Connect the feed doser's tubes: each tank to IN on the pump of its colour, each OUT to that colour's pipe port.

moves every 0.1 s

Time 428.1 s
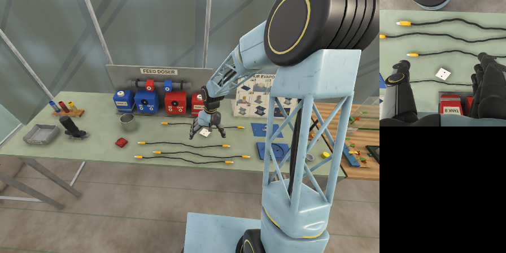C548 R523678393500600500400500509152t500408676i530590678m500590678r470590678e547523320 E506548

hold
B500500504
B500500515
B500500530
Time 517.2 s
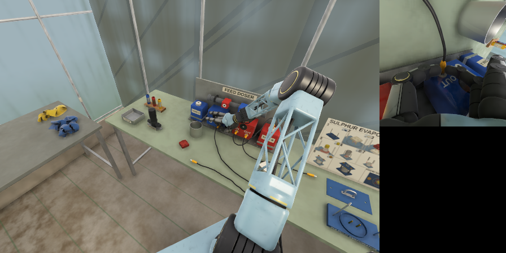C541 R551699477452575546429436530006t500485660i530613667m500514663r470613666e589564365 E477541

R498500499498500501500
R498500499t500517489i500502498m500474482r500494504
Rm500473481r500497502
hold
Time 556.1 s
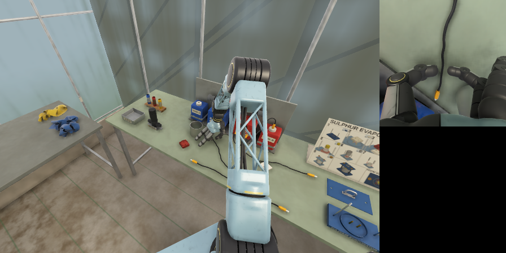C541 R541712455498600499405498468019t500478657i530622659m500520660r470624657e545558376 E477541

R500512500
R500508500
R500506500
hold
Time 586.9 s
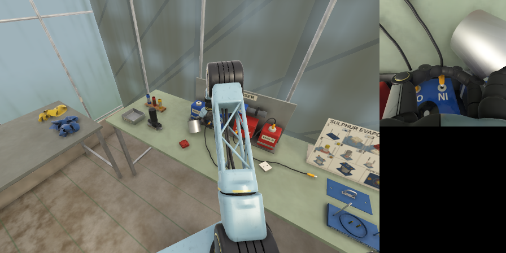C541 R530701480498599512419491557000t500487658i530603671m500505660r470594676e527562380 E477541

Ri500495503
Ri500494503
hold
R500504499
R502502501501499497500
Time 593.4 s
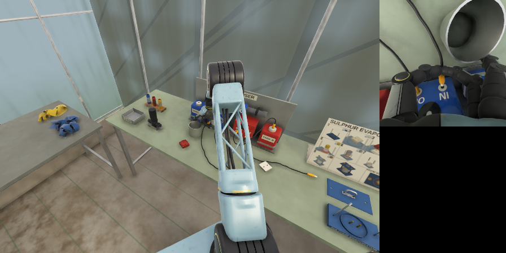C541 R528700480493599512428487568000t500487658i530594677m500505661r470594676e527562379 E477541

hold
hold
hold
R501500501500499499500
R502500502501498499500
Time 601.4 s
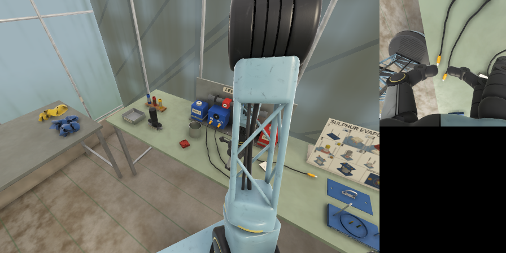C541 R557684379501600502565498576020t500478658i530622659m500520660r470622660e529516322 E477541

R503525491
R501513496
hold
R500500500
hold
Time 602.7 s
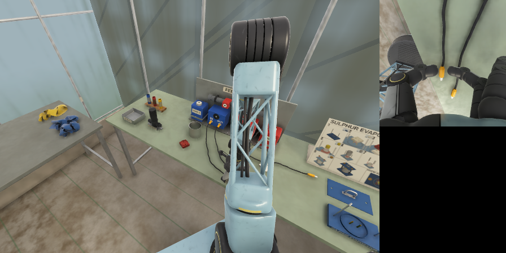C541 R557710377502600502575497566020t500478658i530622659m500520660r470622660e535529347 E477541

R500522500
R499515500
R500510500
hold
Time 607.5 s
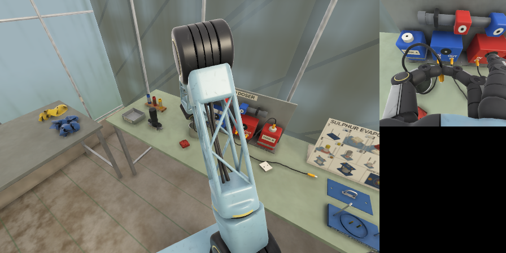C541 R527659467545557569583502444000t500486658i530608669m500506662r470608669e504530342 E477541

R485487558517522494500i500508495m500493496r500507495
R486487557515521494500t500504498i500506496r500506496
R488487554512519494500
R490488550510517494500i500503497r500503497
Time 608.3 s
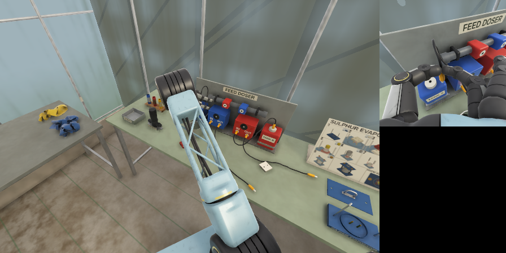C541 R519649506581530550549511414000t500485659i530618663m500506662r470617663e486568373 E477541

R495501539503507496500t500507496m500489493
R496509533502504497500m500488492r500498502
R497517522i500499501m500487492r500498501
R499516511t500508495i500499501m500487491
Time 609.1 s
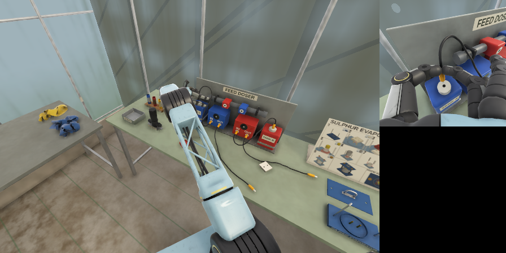C541 R517655519585526546545512411000t500486658i530610668m500506662r470611668e486591384 E477541

Rt500510494i500493504m500483489r500492505
Ri500493504m500482488r500493504
Rt500511494i500494503r500493504
Rt500511493i500494503m500481487r500493504
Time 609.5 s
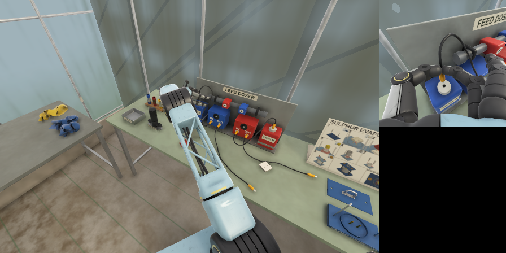C541 R517655519585526546545512411000t500486658i530602672m500506662r470603672e486591384 E477541

Rt500510494m500483489
Rt500509495i500498501m500484490r500498501
Rm500484489
Rt500510494m500483489
R500502500m500482488
R501507498500499502500t500511494i500499501r500498501
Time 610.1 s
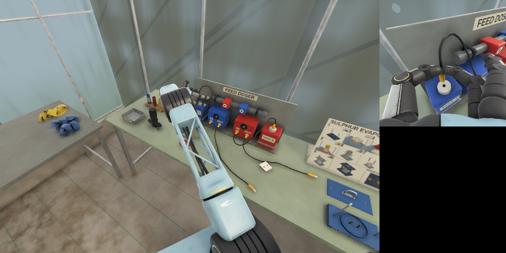C541 R517655519584527546545512411000t500486658i530600674m500506662r470600674e486591384 E477541

R501511498500499503500t500511493i500498501m500481487
R501511498500500503500t500512493i500497502m500480486r500497502
R501510500i500497501r500496502
R502508501i500497501
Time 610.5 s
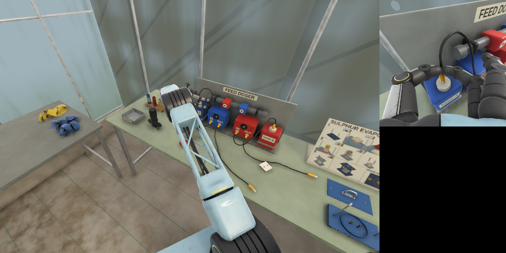C541 R517660518583529547545513412000t500486658i530596675m500506662r470597675e487591384 E477541

R503505501
R503504501
R502504502r500499500
R501504501
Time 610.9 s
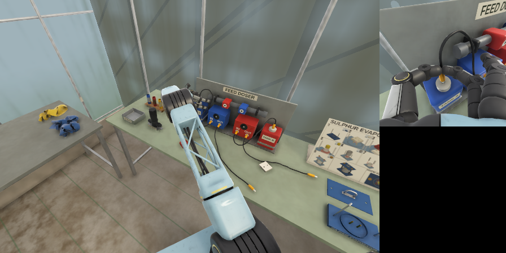C541 R518661519583529547545513412000t500486658i530595676m500506662r470595676e487592385 E477541

R500503500
hold
Rt500510494m500482488
Rt500508495i500503499m500486491r500502499
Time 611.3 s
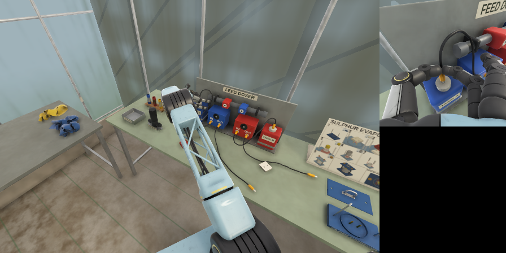C541 R518662519583529547545513412000t500486658i530595676m500506662r470595676e487593385 E477541

Rt500506497i500507497m500489494r500507497
Rt500504498i500512494m500492496r500512494
R500501500i500513493m500492495r500514492
R500502500i500512493r500513492e496502499
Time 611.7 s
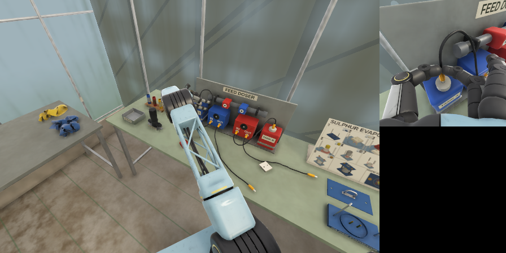C541 R518662519583529547545513412000t500485659i530608670m500506662r470607670e487593385 E477541

R500505500t500505497i500509494r500509494
R499507500m500490494
R499508500t500506497
R500510500t500507496m500489493
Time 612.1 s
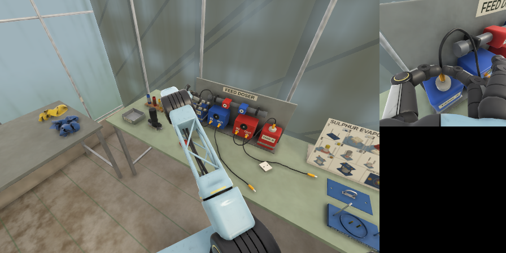C541 R518663519583529547545514412000t500485659i530614665m500506662r470614665e486594385 E477541

R500511500m500488493
R500511499t500508496m500487492
R499513500
R499515500t500509495i500499501m500486491r500499501
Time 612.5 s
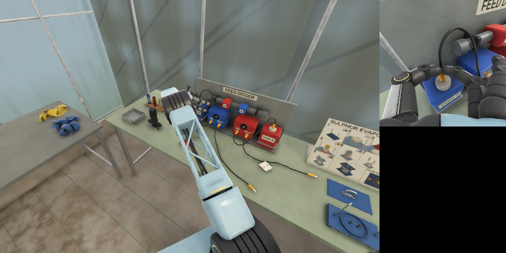C541 R518664519583529547545514412000t500485659i530615665m500506662r470614665e486594386 E477541

R499517500
R500518500t500510495i500498501m500485490
R500520500
R500519500t500511494i500498501m500483489r500498501
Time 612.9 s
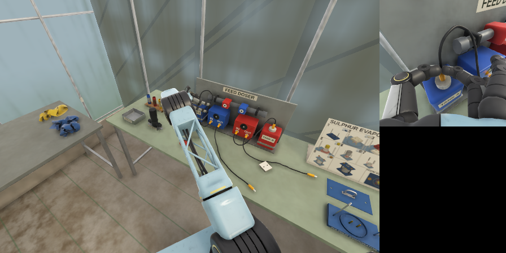C541 R518665519583529547545515412000t500485658i530612666m500506661r470613666e486595387 E477541

R500521500
R500502502499500500500i500499501m500482488r500498502
R500502501
Rt500512493i500498502m500481487r500498502
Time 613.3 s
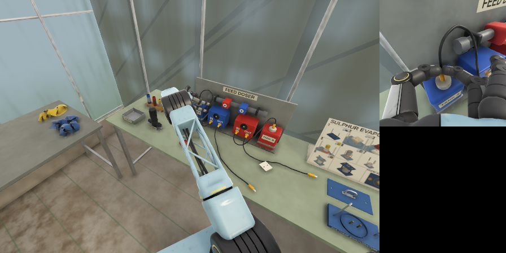C541 R518665519583529547545515412000t500485658i530612667m500506661r470612667e486594385 E477541

Rt500512493m500480487r500498501
Rt500513493i500497502m500479486r500499500
Rt500513492r500499500
R500503500499500500500t500514492i500498501m500478485r500497501
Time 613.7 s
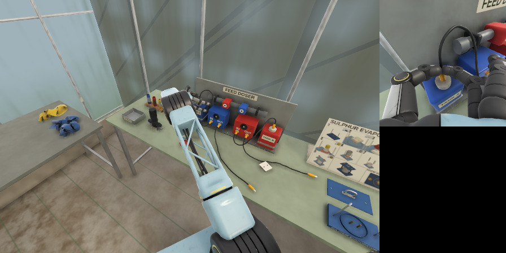C541 R518665519583529547545514412000t500485658i530608669m500506661r470610668e486595386 E477541

R500501500
R500499500t500515491i500499501m500477483r500497502
R500498500i500498501m500476483
Ri500497501m500475482r500497502
Rt500514492i500495502m500477484r500494504
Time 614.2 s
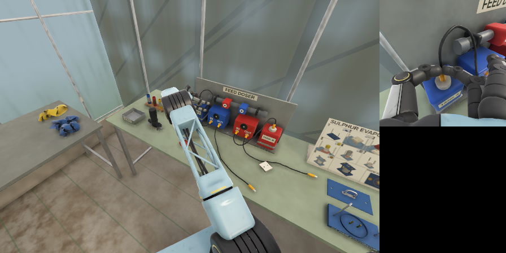C541 R518665518583530547545514412000t500486658i530606671m500506661r470607670e486594385 E477541

Rt500511494i500493504m500481488r500492504
Rt500508495i500497502m500485490r500495503
Rt500506496i500502499m500488493r500502499
Rt500504498i500508496m500492496r500508496
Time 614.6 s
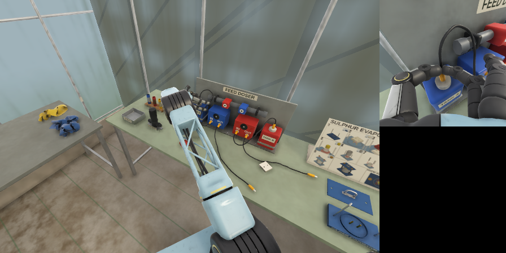C541 R518665518583530547545514412000t500486658i530602673m500506662r470602673e486594385 E477541

Ri500509495m500493496r500509495
Rt500501499i500510493m500498497r500510494
R501500500t500496499i500513491m500507498r500513491
Rt500492499i500514489m500512498r500512490
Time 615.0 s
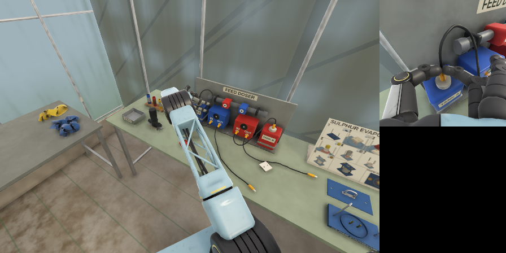C541 R518665518583530547545514412001t500485658i530614665m500509662r470615665e486594385 E477541

Rt500492499i500511491m500512498r500509492
Rt500494500r500506495
Rt500497500i500505496m500504500
Rt500499500
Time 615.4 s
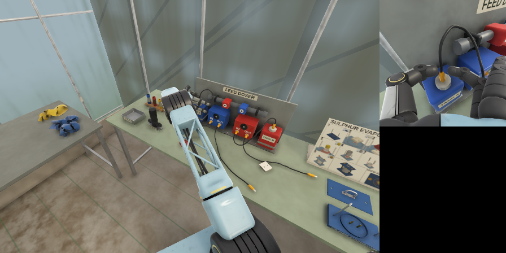C541 R518665518583530547545514412020t500478658i530621660m500520660r470625657e486594385 E477541

hold
Ri500501499
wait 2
R498499499
R492495494t500501500
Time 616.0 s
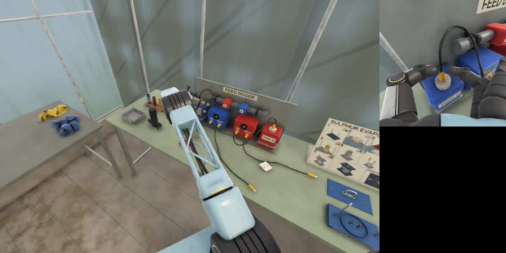C541 R518665518583530547545514412020t500477658i530625657m500521660r470625657e486594385 E477541

R486491487
R481487477
R481485468499499500500
R488484459499498501500e488454472
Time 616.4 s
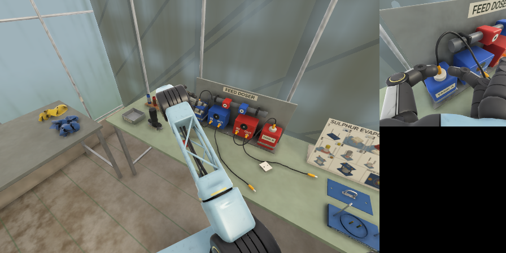C541 R511660510583530547546513412020t500478658i530625657m500521660r470625657e482584379 E477541

R497484453499497502500e488448466
R506485454497495503500e496445464
R512487458496493504500
R517488461495491505500
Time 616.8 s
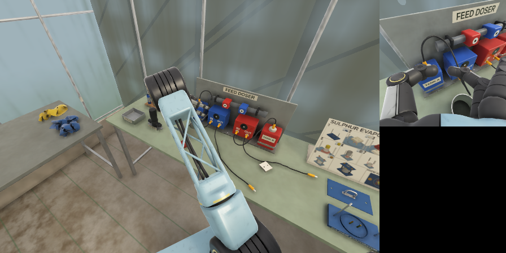C541 R512654492578534553552513416019t500478658i530625657m500521660r470625657e481562365 E477541

R519490460494490505500
R520492458493488505500
R523495458493487506500
R525497456491486506500
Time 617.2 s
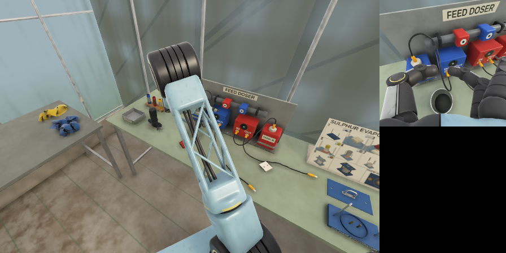C541 R520651475565543563566510425019t500478658i530625657m500521660r470625657e490541350 E477541

R527499455490485506500
R528501452488482506500
R530504450486480506500
R532507447484479505500
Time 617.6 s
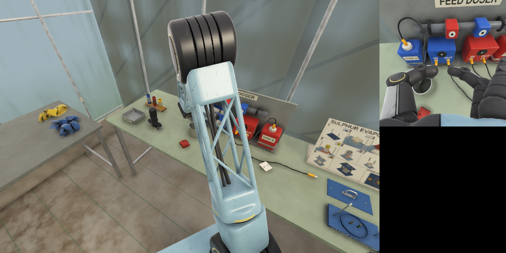C541 R530652456544558569582506443019t500478658i530625657m500521660r470625657e506524334 E477541

R533510447483478505500
R532512448482477504500
R531513450481478504500
R530514452481478503500
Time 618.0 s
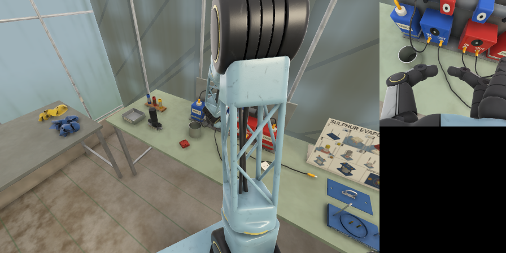C541 R541657434520576562596500470019t500478658i530625657m500521660r470625657e523515319 E477541

R531516453481478502500
R534518451480477501500
R533520451480477500500
R533521452481477498500
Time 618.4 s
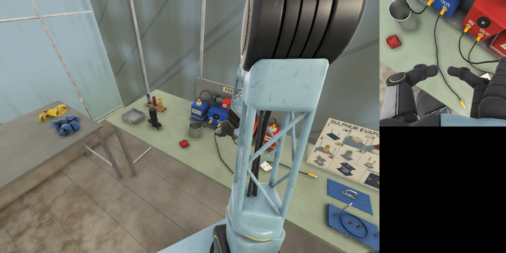C541 R553664413501590544600497503019t500478658i530625657m500521660r470625657e532512313 E477541

R533522452481477497500
R534523452482477496500
R534525452483478495500
R533527453485480494500
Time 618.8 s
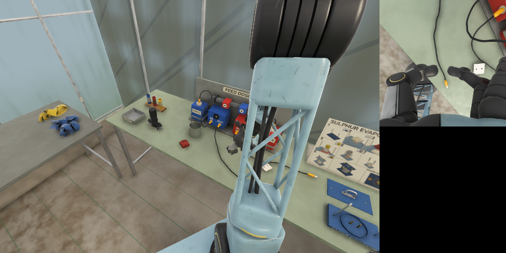C541 R566674392495598520594497535019t500478658i530625657m500521660r470625657e536514317 E477541

R532530455487482494500
R530532458489484494500
R527533465491487494500
R520532473493491495500
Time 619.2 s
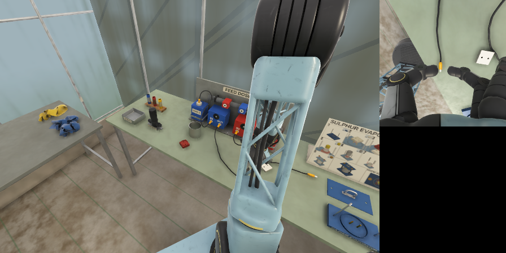C541 R578686374500600504583498556019t500478658i530625657m500521660r470625657e540517326 E477541

R512530483
R507524491
R504513496500500499500
R501504499
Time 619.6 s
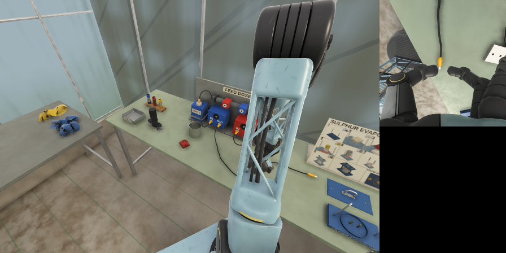C541 R581696368502600501580498559019t500478658i530625657m500521660r470625657e545522334 E477541

hold
hold
hold
R499508500
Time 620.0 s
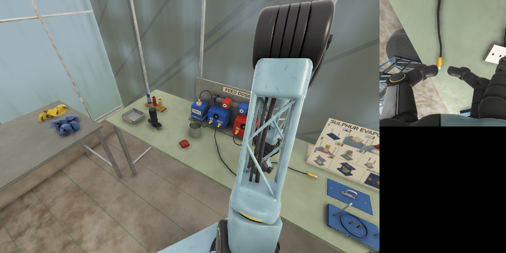C541 R581696368502600501580497559019t500478658i530625657m500521660r470625657e545522334 E477541

R497517501500501500500
R496525501500502501500
R497527501
R497527500501502500500
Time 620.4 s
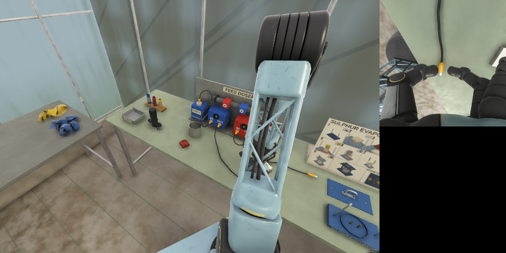C541 R580705369502600501581498558019t500478658i530625657m500521660r470625657e550527341 E477541

R498525500
R499521500
R500516500
R500511500
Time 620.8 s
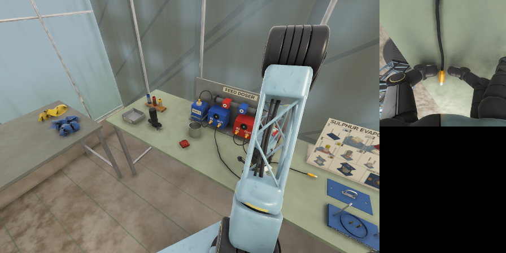C541 R580714369502600501582497557019t500478658i530625657m500521660r470625657e557533348 E477541

R499507500
hold
Rt500499501
Rt500499502
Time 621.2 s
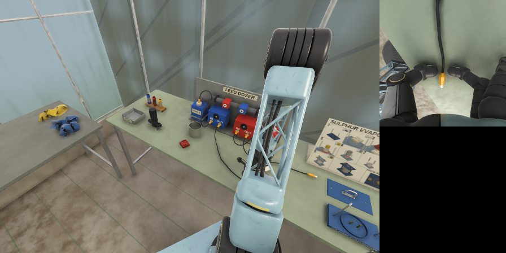C541 R580715369502600502582497557019t500478657i530625657m500520660r470625657e559533349 E477541

Rm500500501
R501502500t500500502m500499501
R502503499t500503501m500495500
R503503498t500504501
R503503498m500495500
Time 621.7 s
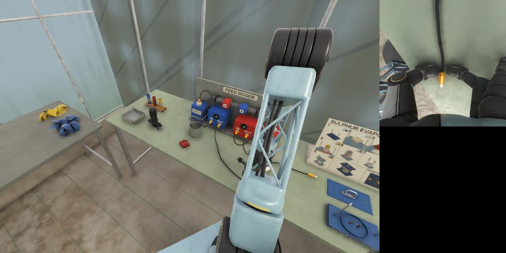C541 R580715369502600502582497557012t500481656i530625657m500516659r470625657e560533348 E477541

Rm500496500
Rt500502502m500496501
Rm500496501
Rt500503501m500496500
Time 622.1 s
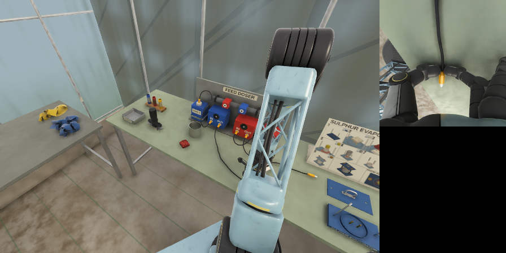C541 R580715369502600502582497557006t500483657i530625657m500512660r470625657e560533348 E477541

Rt500503501m500495500
Rt500499501m500499500
R501502500t500507496i500497503m500487492r500498502
R500498500t500515491i500493506m500475482r500494505
